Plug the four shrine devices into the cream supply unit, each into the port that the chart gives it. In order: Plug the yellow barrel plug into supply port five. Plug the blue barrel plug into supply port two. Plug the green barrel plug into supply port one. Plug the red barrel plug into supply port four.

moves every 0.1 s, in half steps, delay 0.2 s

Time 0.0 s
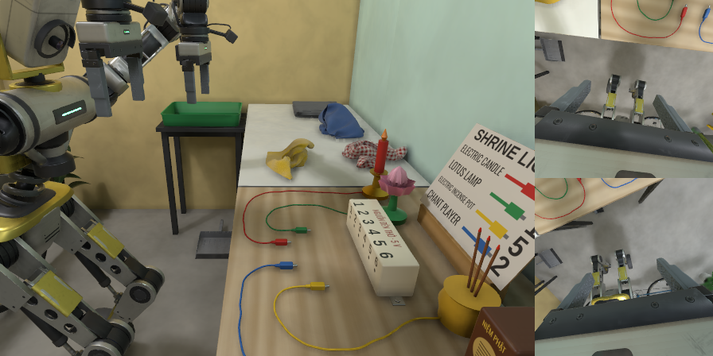C525 R443538398500600500490500400110e390501353 L461549471500600499490499400110e431507535

hold
B505500501
B517500505
B533500510
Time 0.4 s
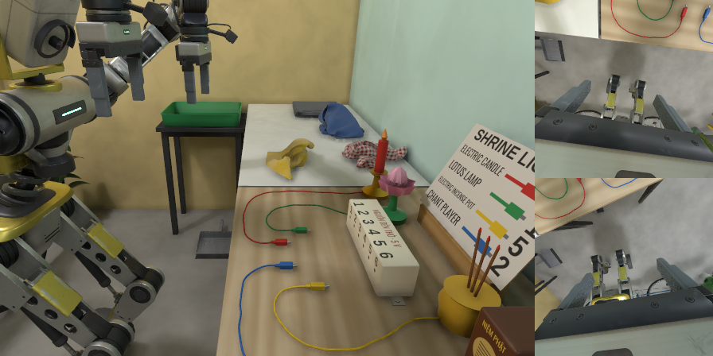C525 R443538398500600500490500400110e390501353 L461549471500600499490499400110e431507535

B546501513
B552501515
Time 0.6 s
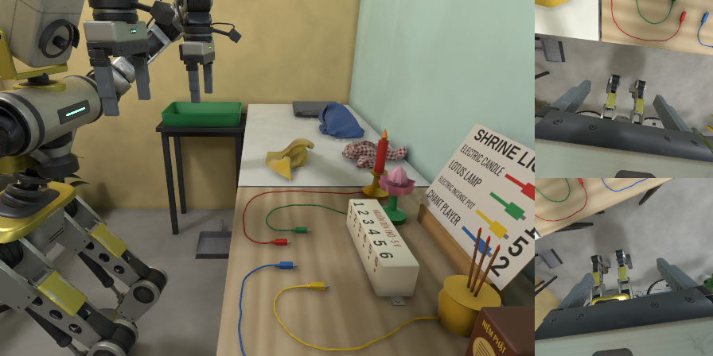C525 R448538398500600500491500400110e394501353 L465549471500600499491499400110e434507535

B551501515
B545500513
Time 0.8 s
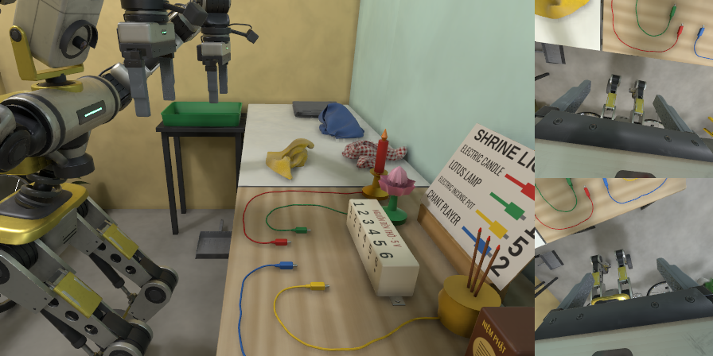C525 R461538399500600500493500400110e406501352 L477549473500600499493499400110e442507536

B533500509
B516500505
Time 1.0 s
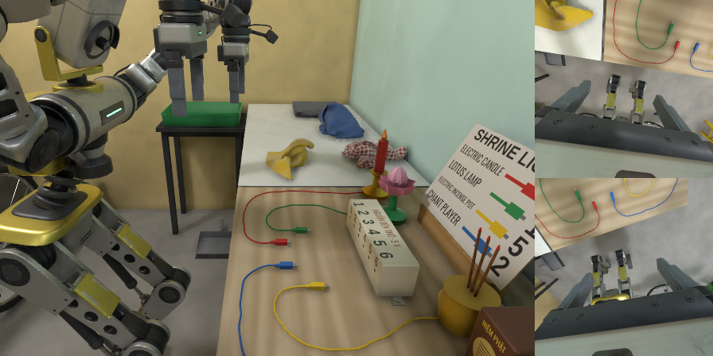C525 R474538401500600500496500400110e420501353 L488549475500600499496499400110e452507537

hold
hold
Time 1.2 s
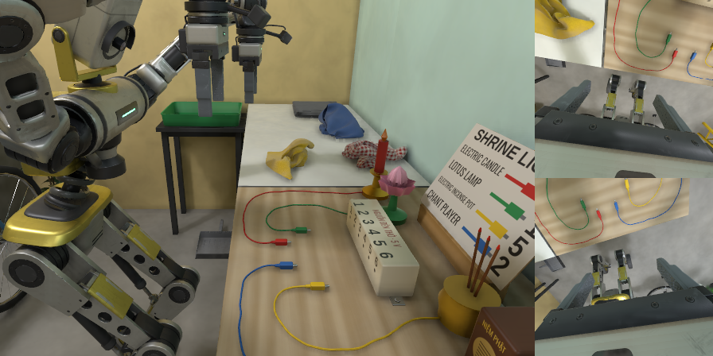C525 R481538402500600500497500400110e430501353 L494549475499600499497499400110e459507538

hold
hold
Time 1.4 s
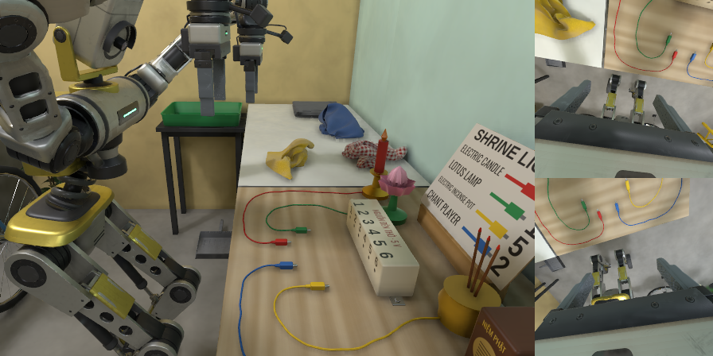C525 R481538402500600500497500400110e431501353 L493549476500600499497499400110e460507538

hold
R500502500500500500496
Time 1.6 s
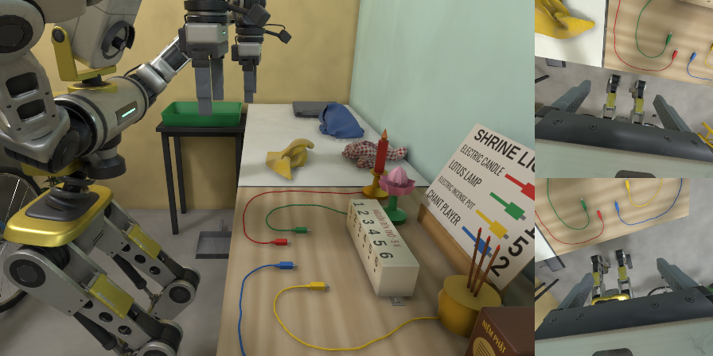C525 R480538402500600500497500400110e430501353 L493549476500600499497499400110e459507538

R508514497500500498500e509512491
R519530491499500494489e517526481
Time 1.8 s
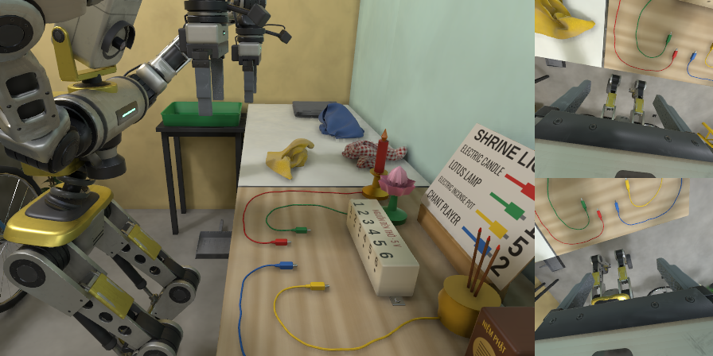C525 R480538402500600500497500400110e430501353 L493549476500600499497499400110e459507538

R532550485501498492500e517530477
R542566482500498488490e511530476
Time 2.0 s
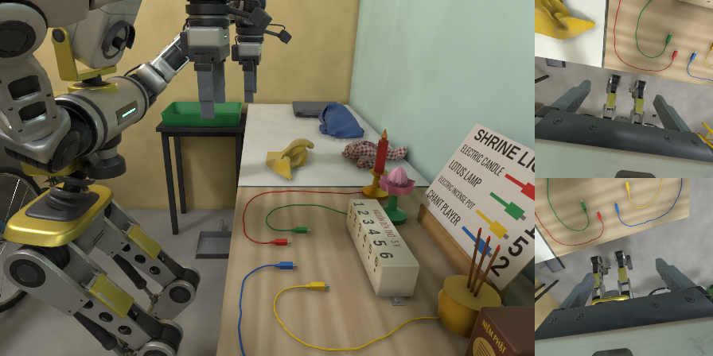C525 R481539401501600500497500400106e431502352 L493549476500600499497499400110e459507538

R548576481500498486500e511532476
R549582478500498486489e511534478
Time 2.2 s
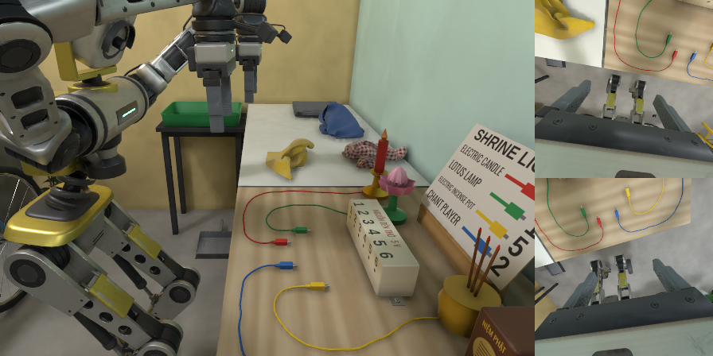C525 R486547399505600500498500400087e433505349 L493549476500600499497499400110e459507538

R551584478500498484500e511534478
R551582478500498484490e511534480
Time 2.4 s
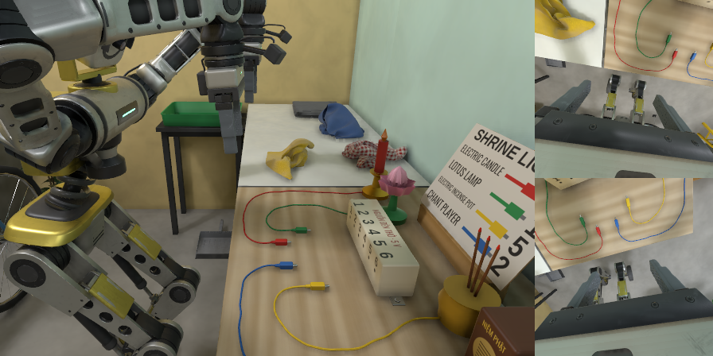C525 R491555397510599500498500400076e435509347 L493549476500600499497499400110e459507538

R549582478502498486500e517544479
R551582478502500484489e519552479
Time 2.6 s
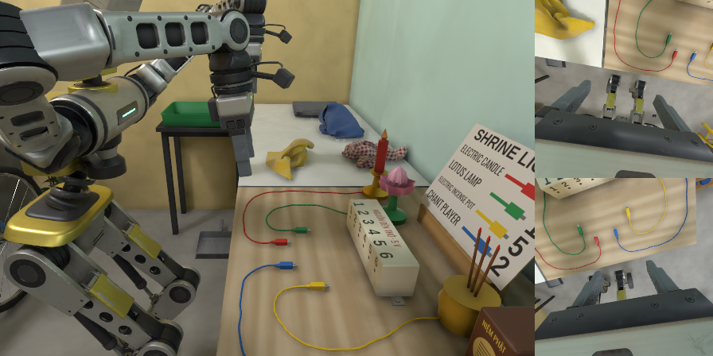C525 R497565394516599500499500400066e436513345 L493549476500600499497499400110e459507538

R551582478500500484500e517548481
R551580478500498484490e520552485
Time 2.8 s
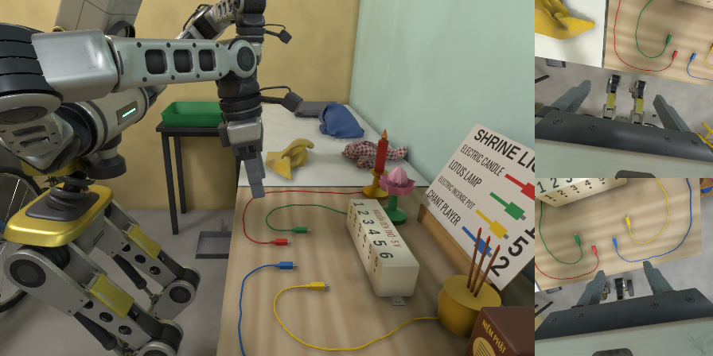C525 R503574392522598500500500400055e438517342 L493549476500600499497499400110e459507538

R551580478500498484500e518550487
R551580476500498484491e517540493
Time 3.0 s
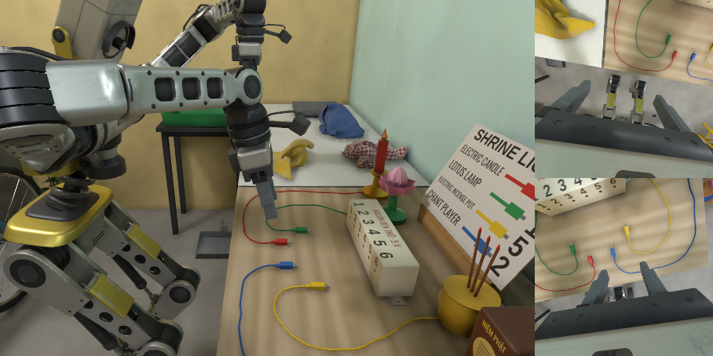C525 R508583390527596500500500400045e440523341 L493549476500600499497499400110e459507538

R549578478500498484500e515546492
R546572481502500486496e515548494
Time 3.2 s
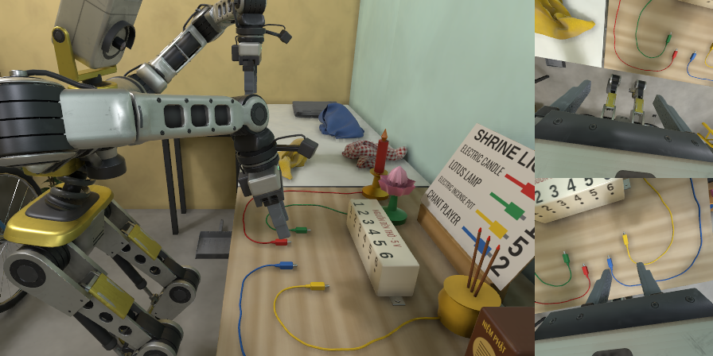C525 R512590388531595500501500400045e442529339 L493549476500600499497499400110e459507538

R536554484500500490500
R523534489499500492500
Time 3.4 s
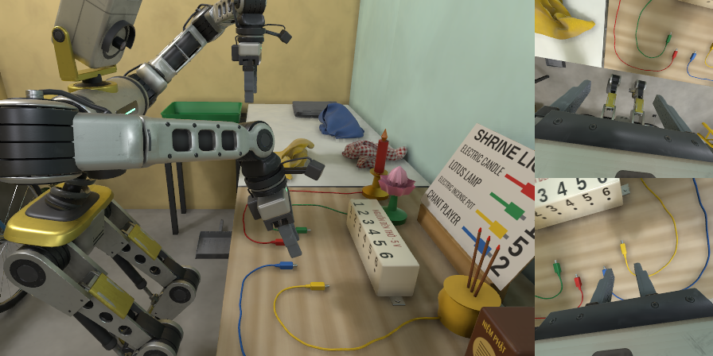C525 R518599385537593500502500400036e444533338 L493549476500600499497499400110e459507538

R511516494
hold
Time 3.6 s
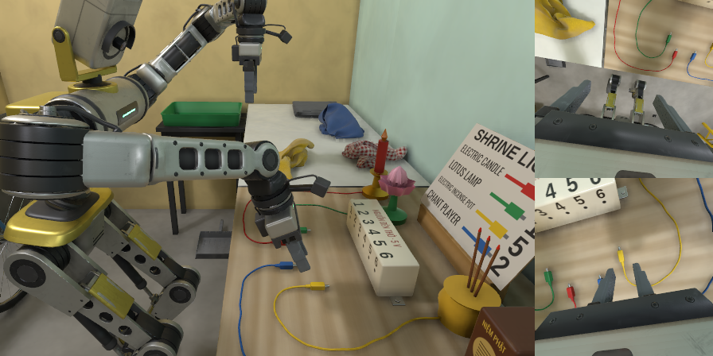C525 R523606383541591501502500400032e446537338 L493549476500600499497499400110e459507538

hold
hold
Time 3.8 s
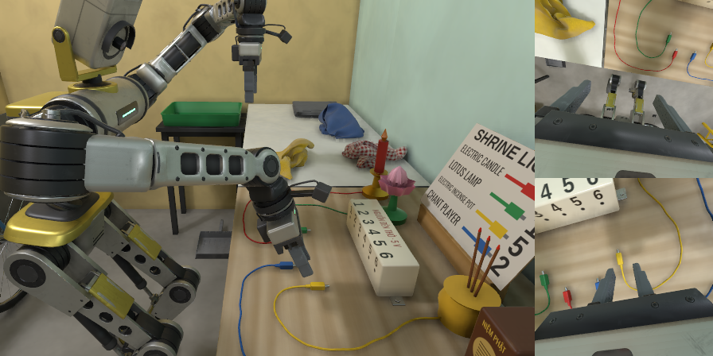C525 R523608382542591500502499400032e446538338 L493549476500600499497499400110e459507538

hold
R513512506502498500500
R524528513
R526542514
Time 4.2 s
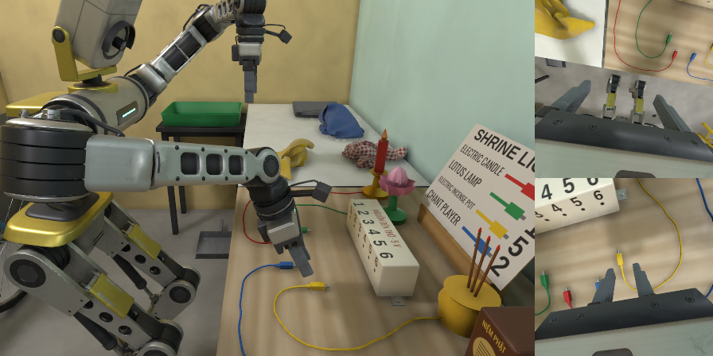C525 R523608383542591500502499400032e446538338 L493549476500600499497499400110e459507538

R524546513
R517544506
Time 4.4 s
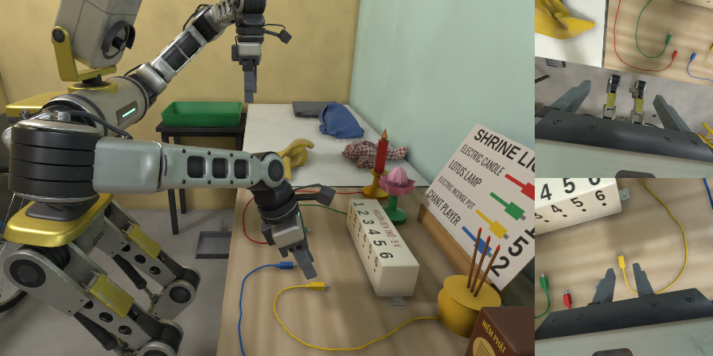C525 R526611384542591501503500400032e449539340 L493549476500600499497499400110e459507538

R508536501
R502520500
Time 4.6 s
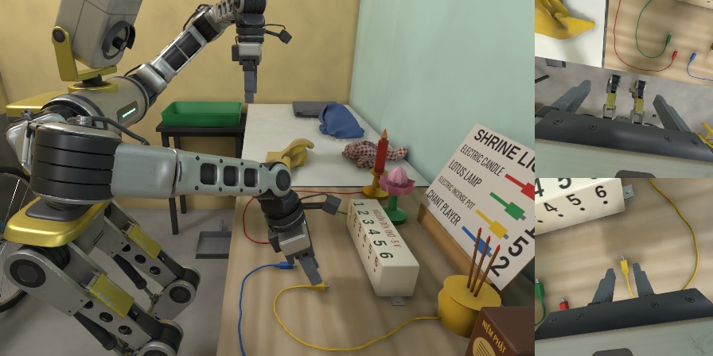C525 R529616385542591502503500400032e453541342 L493549476500600499497499400110e459507538

R500506500
R500500500
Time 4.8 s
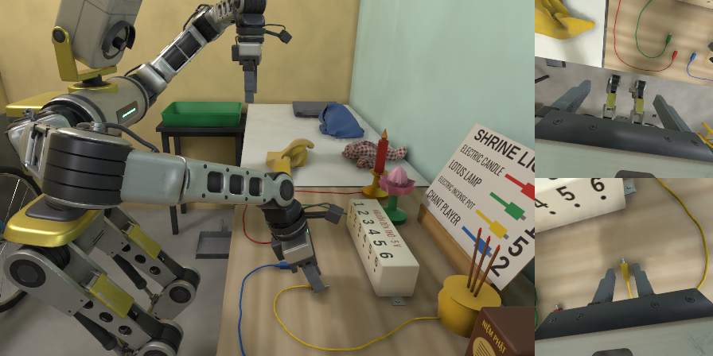C525 R530619386542591501503500400032e454543343 L493549476500600499497499400110e459507538

R500500500500500500468
hold
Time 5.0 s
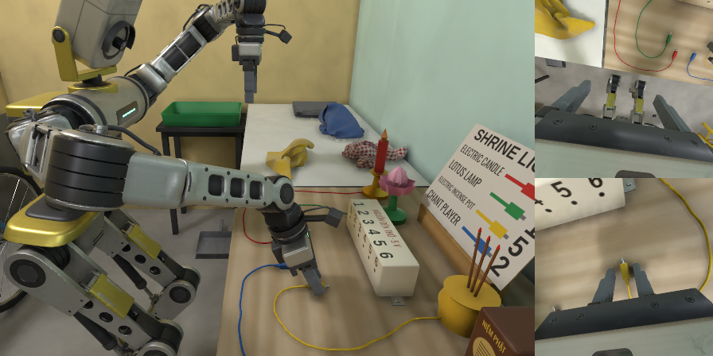C525 R530621385542591501503500400032e454543343 L493549476500600499497499400110e459507538

hold
hold
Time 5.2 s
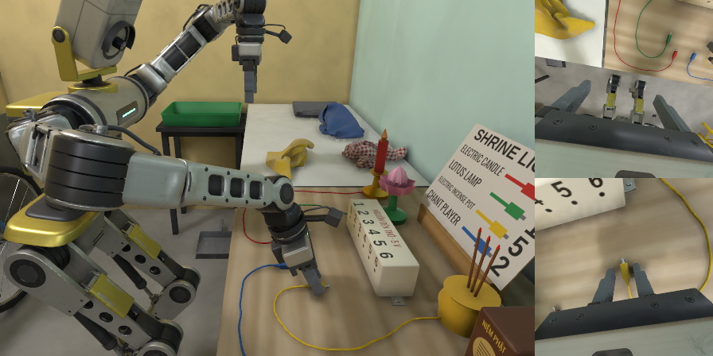C525 R530621386542591501503500400030e454543343 L493549476500600499497499400110e459507538

hold
hold
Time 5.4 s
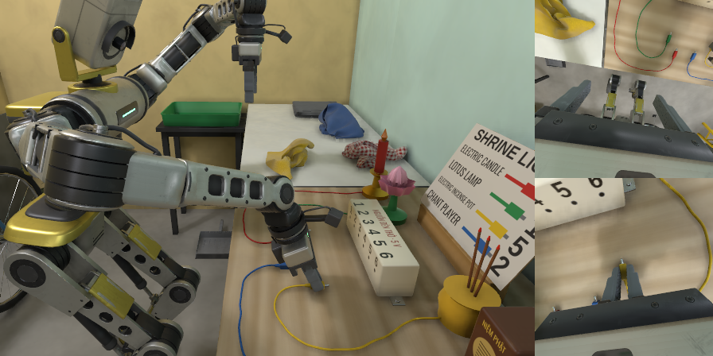C525 R530621385542591501503500400012e454543343 L493549476500600499497499400110e459507538

R505482503
R511466508
R529458520
R546462534
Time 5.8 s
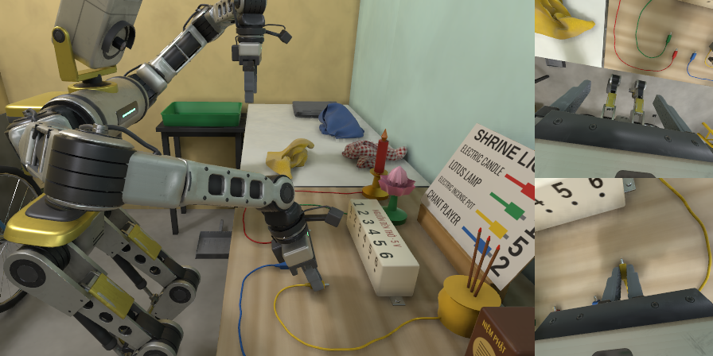C525 R530621386542591501503500400012e454543343 L493549476500600499497499400110e459507538

R559478546
R566496549
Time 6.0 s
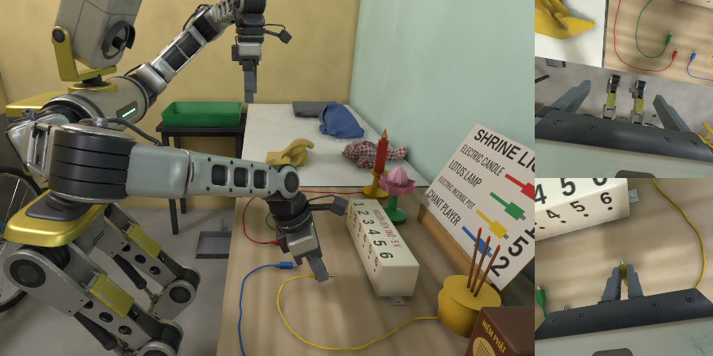C525 R532616387542591501503500400012e456541345 L493549476500600499497499400110e459507538

R558502536
R541502516e523502535
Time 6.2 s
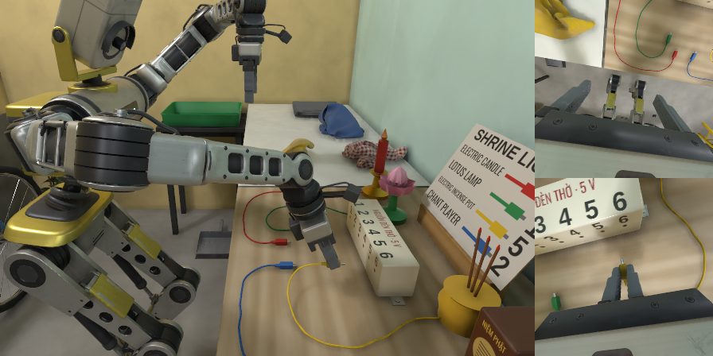C525 R538612391542591501503500400012e461541351 L493549476500600499497499400110e459507538

R521500505
hold
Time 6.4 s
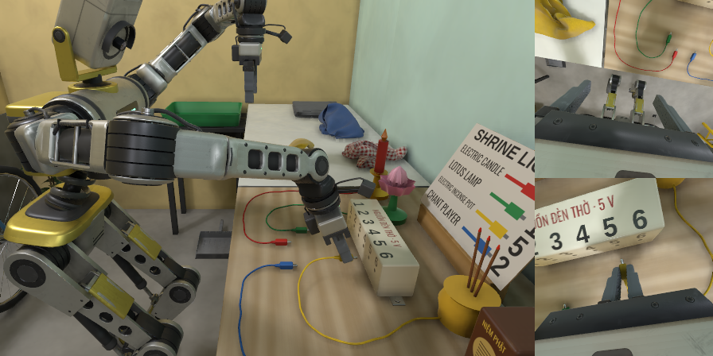C525 R546613397542591501503500400012e466542357 L494549476500600499497499400110e459507538

hold
hold
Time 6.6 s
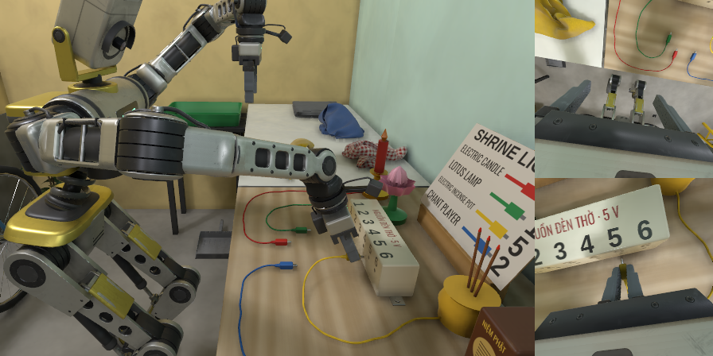C525 R549613397542591501503500400012e468542359 L493549476500600499497499400110e459507538

hold
hold
R498500498
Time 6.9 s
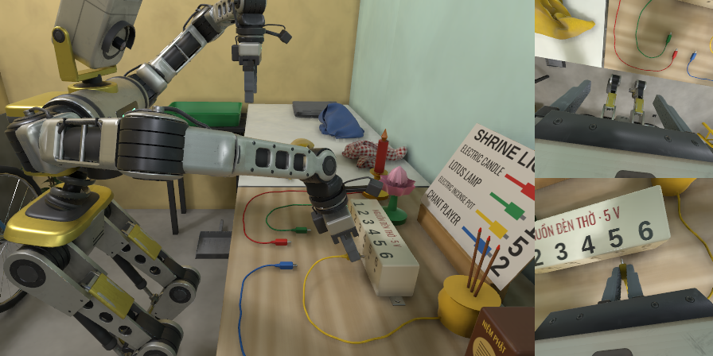C525 R549613398542591501503500400012e468542359 L493549476500600499497499400110e459507538

hold
hold
hold
